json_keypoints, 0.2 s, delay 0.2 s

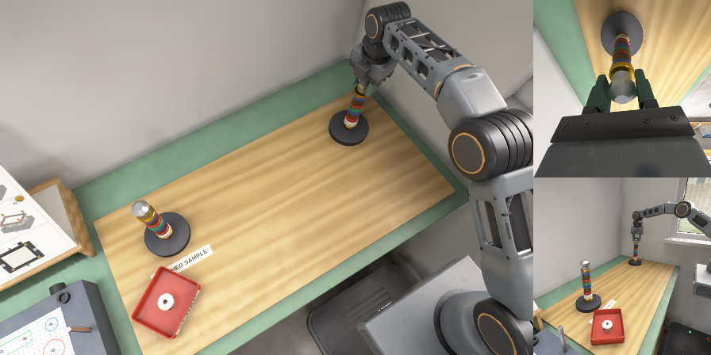R 647 -129 1025, 0 0 -100, -98 -18 0, 39. Base. Camera 264 374 1717, 37 -20 -91, -50 -86 -1
{"arm": {"points": [647.1, -129.2, 1144.7, 675.4, -123.8, 1024.6, 617.8, -134.5, 1024.8]}, "base": [0.0, 0.0, 0.000]}

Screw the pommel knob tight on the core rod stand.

{"arm": {"points": [647.1, -128.5, 1144.6, 666.2, -146.6, 1024.6, 626.9, -111.5, 1024.6]}, "base": [0.1, 0.0, 0.000]}
